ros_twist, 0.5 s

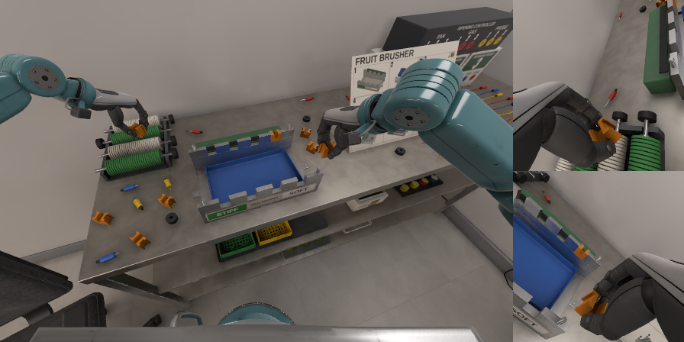R 476 -171 1022, 1 0 -100, 96 29 0, 16, tips 15 30 124, 21 61 125, 4 61 126. L 583 340 992, 0 0 -100, -88 48 0, 16, tips 16 -32 124, 20 -64 125, 4 -63 125. Base. Head 0 52. Camera 142 1 1359, 62 0 -78, 0 -100 0

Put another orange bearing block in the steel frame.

right_twist: {linear: {x: 0.000, y: 0.000, z: 0.000}, angular: {x: 0.00, y: 0.00, z: 0.00}}
right_gripper: {position: 0.001}
right_thumb: {thumb_x: 0.000, thumb_y: 0.000, thumb_z: 0.000}
right_index: {index_x: 0.000, index_y: 0.000, index_z: 0.000}
right_middle: {middle_x: 0.000, middle_y: 0.000, middle_z: 0.000}
left_twist: {linear: {x: 0.000, y: 0.000, z: 0.000}, angular: {x: 0.00, y: 0.00, z: 0.00}}
left_gripper: {position: 0.001}
left_thumb: {thumb_x: 0.000, thumb_y: 0.000, thumb_z: 0.000}
left_index: {index_x: 0.000, index_y: 0.000, index_z: 0.000}
left_middle: {middle_x: 0.000, middle_y: 0.000, middle_z: 0.000}
cmd_vel: {linear: {x: -0.054, y: 0.066}, angular: {z: 0.052}}
head: {pan: 0.00, tilt: 0.00}
